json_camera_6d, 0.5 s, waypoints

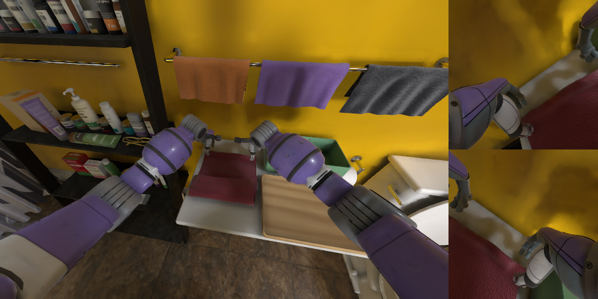R 126 19 675, 0 71 70, 16 -69 71, 39, tips 15 20 124, 24 74 126, 6 74 125, -10 40 66. L -69 -4 700, 0 71 70, -16 69 -70, 39, tips 15 -20 124, 23 -74 125, 7 -74 125, -10 -40 66. Base. Head 9 45. Camera 533, 0 -71 -70
{"right": {"position": [0.126, 0.019, 0.675], "rotation": [-0.987, -0.113, 0.111, 0.158, -0.690, 0.706], "gripper": 0.039, "thumb": [0.015, 0.020, 0.124], "index": [0.024, 0.074, 0.126], "middle": [0.006, 0.074, 0.125], "ring": [-0.010, 0.040, 0.066]}, "left": {"position": [-0.069, -0.004, 0.700], "rotation": [0.987, 0.115, -0.111, -0.160, 0.692, -0.704], "gripper": 0.039, "thumb": [0.015, -0.020, 0.124], "index": [0.023, -0.074, 0.125], "middle": [0.007, -0.074, 0.125], "ring": [-0.010, -0.040, 0.066]}, "base": [0.000, 0.000, 0.000], "head": [0.161, 0.779]}

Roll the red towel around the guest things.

{"right": {"position": [0.126, 0.035, 0.698], "rotation": [-0.987, -0.113, 0.111, 0.159, -0.692, 0.704], "gripper": 0.039, "thumb": [0.015, 0.020, 0.124], "index": [0.024, 0.074, 0.126], "middle": [0.006, 0.074, 0.125], "ring": [-0.010, 0.040, 0.066]}, "left": {"position": [-0.068, 0.011, 0.722], "rotation": [0.987, 0.114, -0.111, -0.159, 0.695, -0.702], "gripper": 0.039, "thumb": [0.015, -0.020, 0.124], "index": [0.023, -0.074, 0.125], "middle": [0.007, -0.074, 0.125], "ring": [-0.010, -0.040, 0.066]}, "base": [0.000, 0.000, 0.000], "head": [0.163, 0.779]}
